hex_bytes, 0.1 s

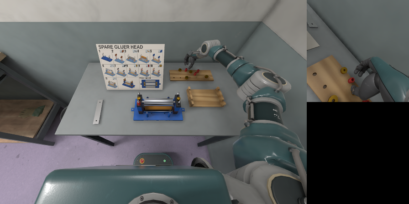R 256 521 617, 0 100 -1, -28 1 96, 31, tips 14 24 124, 24 70 126, 6 70 125, -10 40 66, -21 39 60. Base. Head 0 60. Camera 601, 0 86 50, 100 0 0

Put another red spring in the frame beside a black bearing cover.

7F87FF80A800800800ACA800800800800800800800800800800800800800800800800800800800800
